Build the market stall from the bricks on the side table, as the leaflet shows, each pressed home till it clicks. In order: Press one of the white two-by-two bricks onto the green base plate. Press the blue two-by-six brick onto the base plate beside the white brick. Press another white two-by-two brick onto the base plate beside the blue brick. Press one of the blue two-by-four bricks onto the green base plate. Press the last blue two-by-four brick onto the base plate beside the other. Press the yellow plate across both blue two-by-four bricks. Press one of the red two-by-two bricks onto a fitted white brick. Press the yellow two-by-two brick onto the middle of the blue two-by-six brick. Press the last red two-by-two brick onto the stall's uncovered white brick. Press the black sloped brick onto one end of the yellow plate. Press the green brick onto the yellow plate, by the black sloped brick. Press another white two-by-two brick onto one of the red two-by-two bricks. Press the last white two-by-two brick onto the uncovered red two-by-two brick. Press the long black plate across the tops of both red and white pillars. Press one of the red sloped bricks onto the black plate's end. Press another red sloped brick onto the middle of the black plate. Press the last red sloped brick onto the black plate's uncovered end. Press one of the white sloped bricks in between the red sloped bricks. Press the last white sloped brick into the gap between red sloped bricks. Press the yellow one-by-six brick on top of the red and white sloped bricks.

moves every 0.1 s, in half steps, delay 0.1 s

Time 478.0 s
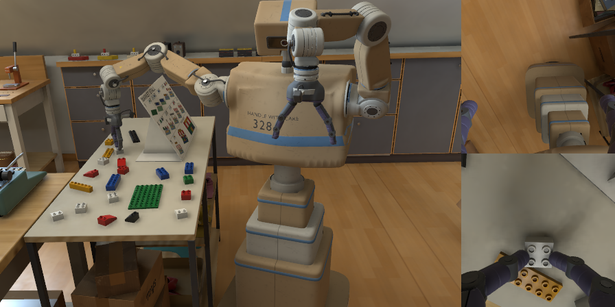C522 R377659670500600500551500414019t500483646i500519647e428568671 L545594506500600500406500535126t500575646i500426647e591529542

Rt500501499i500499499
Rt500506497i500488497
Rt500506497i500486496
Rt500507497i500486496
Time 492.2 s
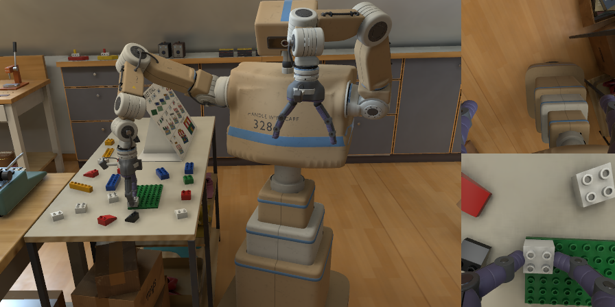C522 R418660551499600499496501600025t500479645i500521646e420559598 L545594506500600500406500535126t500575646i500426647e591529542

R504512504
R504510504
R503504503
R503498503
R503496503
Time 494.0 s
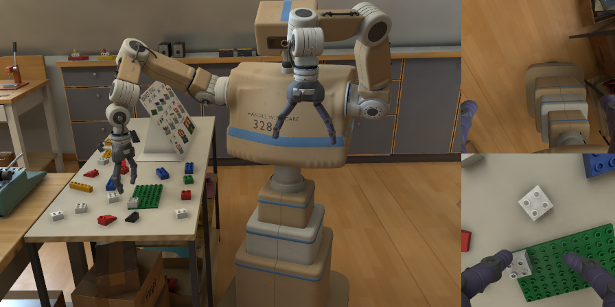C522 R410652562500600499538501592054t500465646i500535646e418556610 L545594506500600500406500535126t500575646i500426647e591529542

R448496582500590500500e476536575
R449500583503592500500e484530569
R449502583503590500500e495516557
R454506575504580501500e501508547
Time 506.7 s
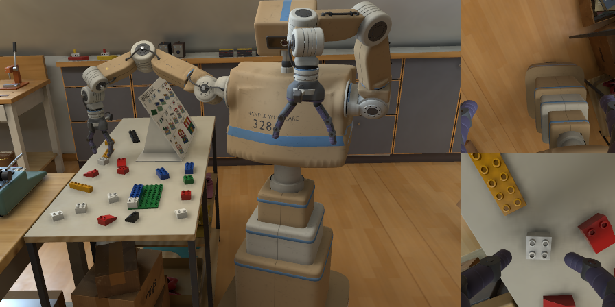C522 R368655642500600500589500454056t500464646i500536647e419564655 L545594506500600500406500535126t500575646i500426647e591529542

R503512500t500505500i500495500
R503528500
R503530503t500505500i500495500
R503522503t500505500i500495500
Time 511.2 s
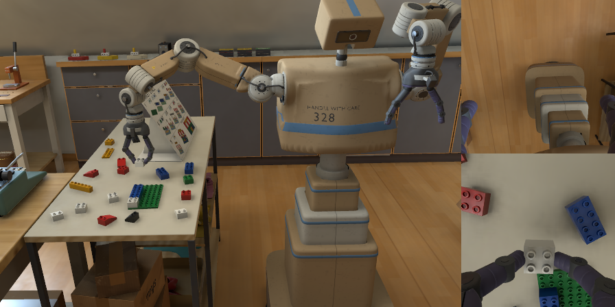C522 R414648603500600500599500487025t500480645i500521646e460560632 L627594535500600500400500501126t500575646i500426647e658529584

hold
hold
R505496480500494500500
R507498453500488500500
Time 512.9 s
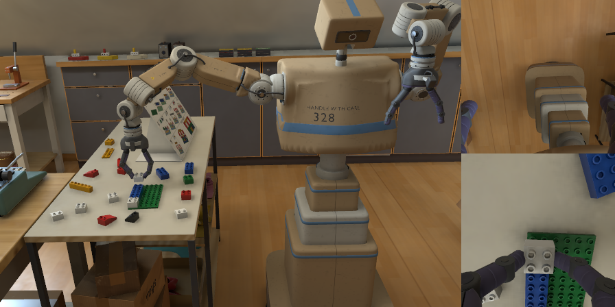C522 R416654583500600500600500503025t500480645i500521646e458564617 L627594535500600500400500501126t500575646i500426647e658529584

R503516503
R503516503
R503514500
R503512500
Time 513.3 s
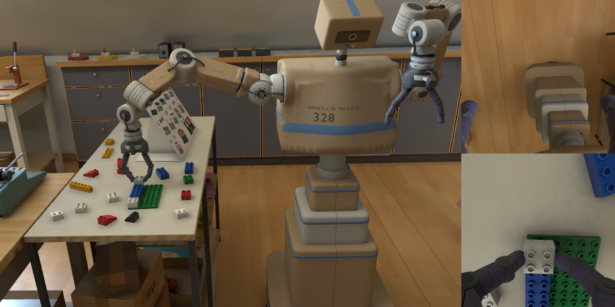C522 R416657583500600500600500503025t500480645i500521646e457567617 L627594535500600500400500501126t500575646i500426647e658529584

R504510501
R503506503499500501500
R503508503
R504510504
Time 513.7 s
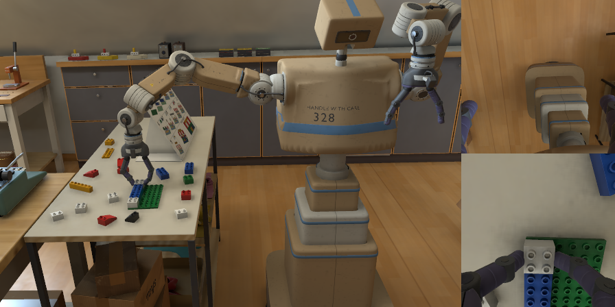C522 R416660583500600500600500502025t500480645i500521646e456568617 L627594535500600500400500501126t500575646i500426647e658529584

R504514504
R504514504
R504512504
R504510504
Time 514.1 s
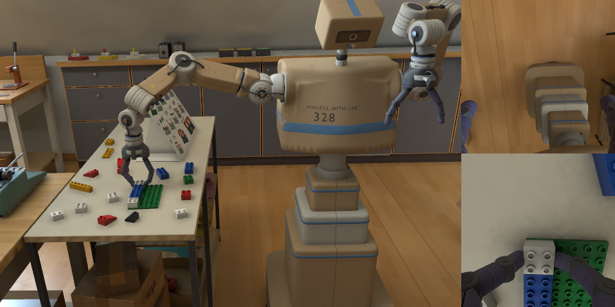C522 R416661583500600499600500502025t500480645i500521646e456569617 L627594535500600500400500501126t500575646i500426647e658529584

R503504503
R503498503
R503496503
hold
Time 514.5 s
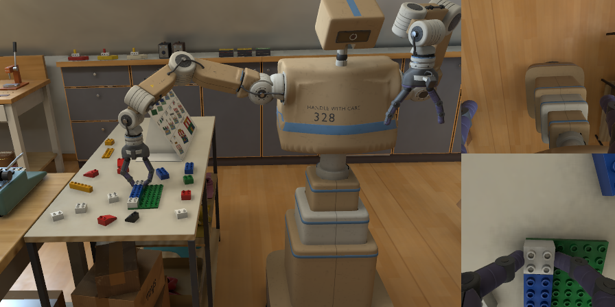C522 R416661583500600499600500502025t500480645i500521646e456569617 L627594535500600500400500501126t500575646i500426647e658529584

R503498503
hold
Rt500517493i500474489
R503496503t500506498i500491497
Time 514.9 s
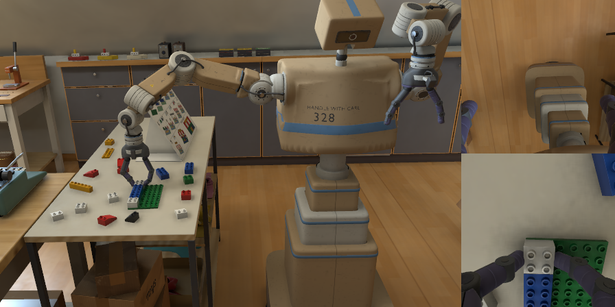C522 R416661583500600499600500502026t500479645i500522646e456569617 L627594535500600500400500501126t500575646i500426647e658529584

Rt500499500i500501500
R503494503t500497500i500503500
R503490503t500495500i500504500
R504476504t500486500i500513500
R508462510500496500500i500511500
R517456529500486500500t500492500
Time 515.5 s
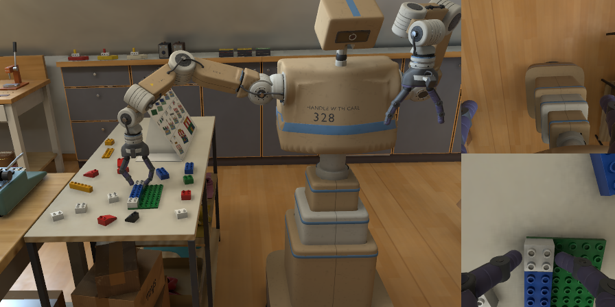C522 R416659583500600499600500503039t500472646i500528646e457568617 L627594535500600500400500501126t500575646i500426647e658529584

R531462552500476500500
R546476574500466500500
R554490586503462500500
R551502584503464500500
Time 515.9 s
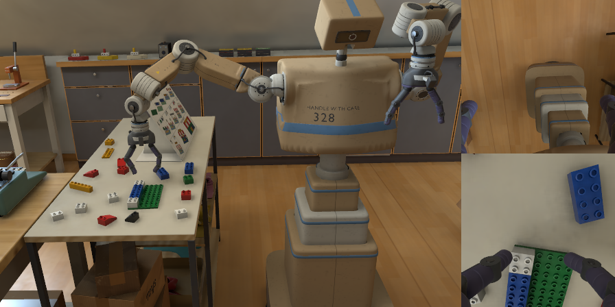C522 R422652592499600499598501520055t500464646i500535646e460560630 L627594535500600500400500501126t500575646i500426647e658529584

R543510571501468499500
R532512548501476499500
R520510529501486499500
R511504515
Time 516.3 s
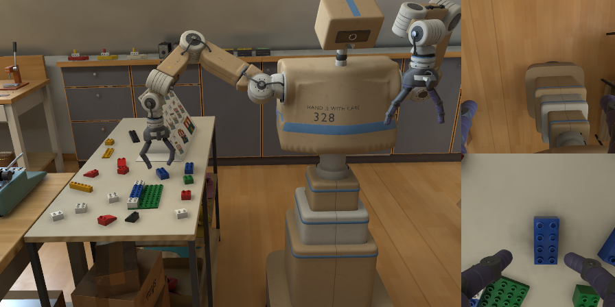C522 R431654607499600500591501542055t500464646i500536646e465555643 L627594535500600500400500501126t500575646i500426647e658529584

R503498505500498500500
hold
hold
R501514501t500504500i500495500
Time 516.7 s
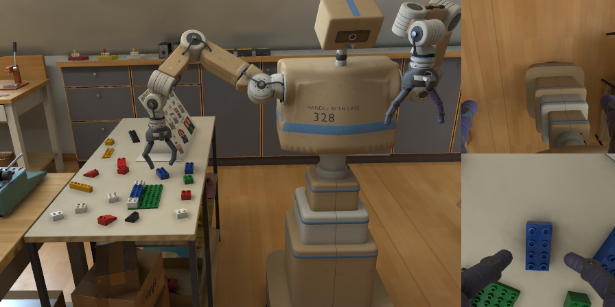C522 R432655609500600500589500545055t500464646i500536646e465554644 L627594535500600500400500502126t500575646i500426647e658529584

R501530501
R501530501t500504500
R501520501t500504500i500496500
R503510503t500504500i500496500
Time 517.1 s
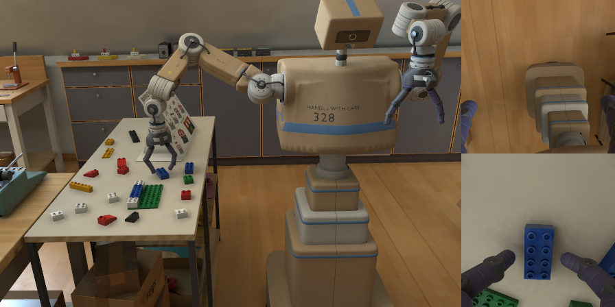C522 R432660608500600500589500545047t500468646i500532646e463557643 L627594535500600500400500501126t500575646i500426647e658529584

Rt500504500i500496500
Rt500504500i500496500
Rt500504500i500496500
R501498501t500504500i500496500
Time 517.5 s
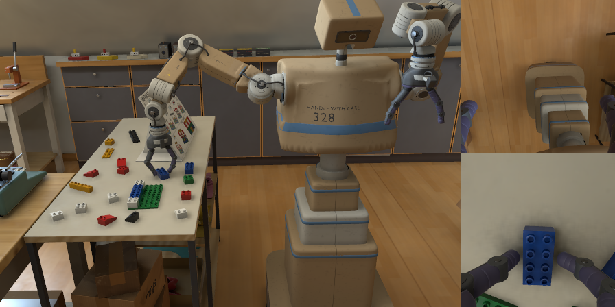C522 R432662609500600500589500545038t500473646i500527646e463558643 L627594535500600500400500501126t500575646i500426647e658529584

Rt500504500i500496500
Rt500504500i500496500
Rt500504500i500496500
Rt500504499i500493498
Rt500512496i500480493
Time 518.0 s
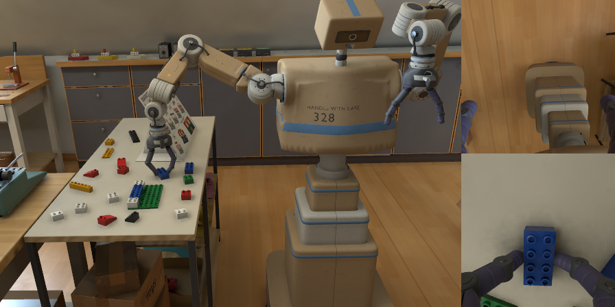C522 R432662608500600500589500545029t500478646i500523647e463558643 L627594535500600500400500501126t500575646i500426647e658529584

R501494499t500521491i500469486
R502476477500506500500t500522490i500468484
R503454449500514500500t500524489i500467484
R504436412500522500500t500523490
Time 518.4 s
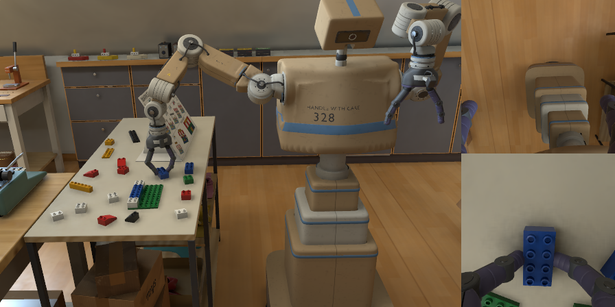C522 R432660606500600500590500543025t500479645i500521646e463558642 L627594535500600500400500501126t500575646i500426647e658529584

R504428385500528500500
R503444371500532500500
R504472369499532499500
R508514383499530499500
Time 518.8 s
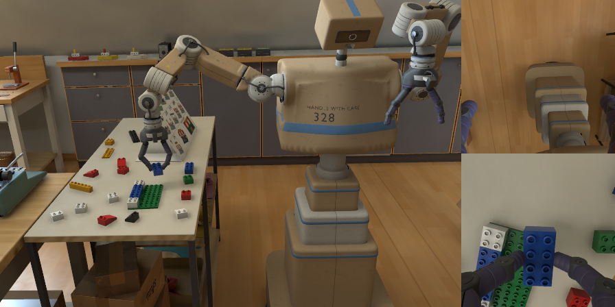C522 R432647583499600501597501524025t500479645i500521646e460558627 L627594535500600500400500501126t500575646i500426647e658529584

R506544403499526499500
R503550433497518500500
R504544460497510500500
R502526483
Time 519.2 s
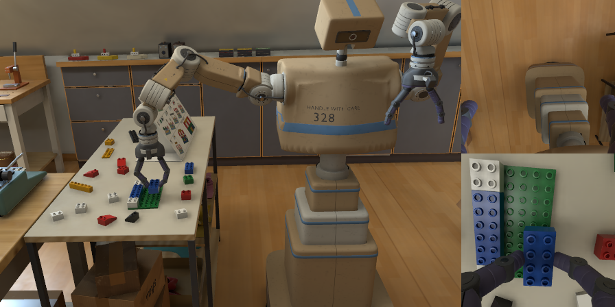C522 R433654562501600501600499505025t500479645i500521646e460564606 L627594535500600500400500502126t500575646i500426647e658529584

hold
R501496501499500501500
R501496501499500501500
hold
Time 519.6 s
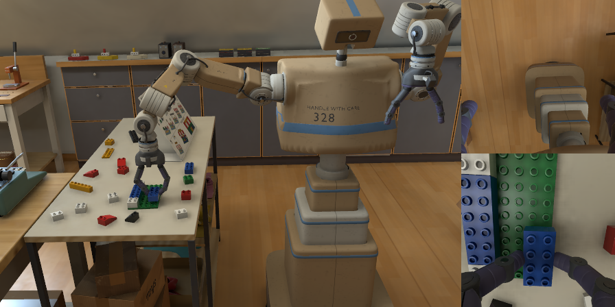C522 R433658559500600500600500504025t500479645i500521646e460566603 L627594535500600500400500501126t500575646i500426647e658529584

hold
hold
R502502504
R503508505500502503500
R503508505
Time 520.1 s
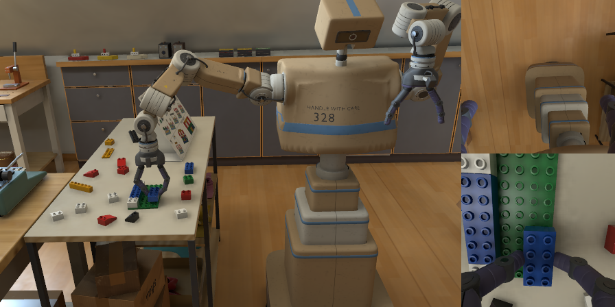C522 R433658559500600500600500504025t500479645i500521646e460566603 L627594535500600500400500501126t500575646i500426647e658529584

R502504504
R503508503
R504514504
R504518504
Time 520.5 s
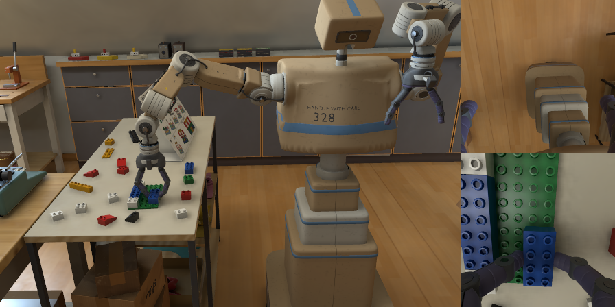C522 R433660559499600500600501503025t500479645i500521646e460567604 L627594535500600500400500501126t500575646i500426647e658529584

R503522505
R503520505
hold
R502504504
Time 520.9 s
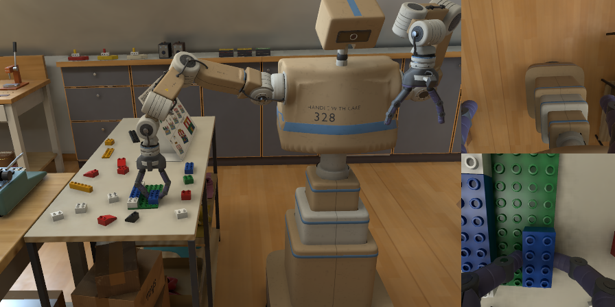C522 R433661559498600500600502503025t500479645i500520645e460568603 L627594535500600500400500501126t500575646i500426647e658529584

R502496504
R502496504
hold
hold
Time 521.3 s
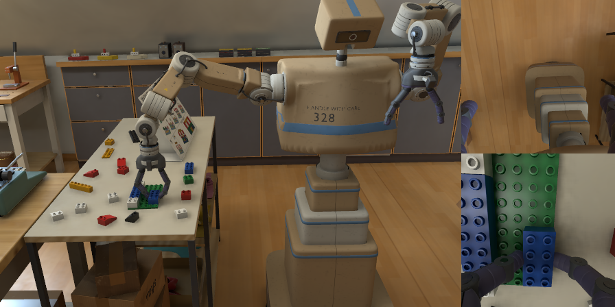C522 R433661559499600500600501503025t500479645i500521645e460567604 L626594535500600500400500501126t500575646i500426647e658529584

R503496503t500512496i500483494
R503494503t500501500i500499500
Rt500498500i500502500
R502490504t500496500i500504500
